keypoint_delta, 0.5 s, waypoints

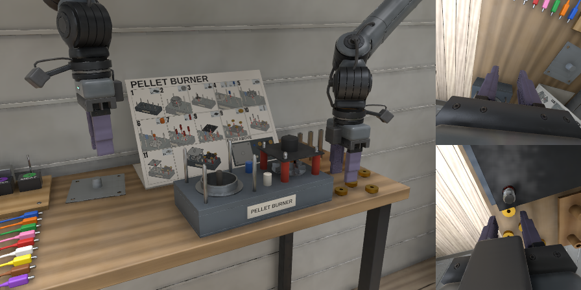R 285 314 730, 0 100 0, -28 0 96, 44. L -218 185 587, 0 100 0, -51 0 86, 36. Base. Camera 373, -1 31 95, 100 3 0

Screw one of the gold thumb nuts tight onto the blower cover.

R499542501501501500500501499 L500500500 B500500500
